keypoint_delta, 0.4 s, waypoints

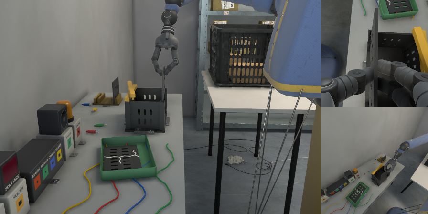R 16 273 1426, -10 88 -47, -99 -6 10, 0, tips 0 -11 175, 15 10 177, -15 11 177. Base. Camera 516, 0 30 95, 100 0 0

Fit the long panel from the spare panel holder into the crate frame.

R499508493501502505501502505t500527484i500478489m500478489 B500500500
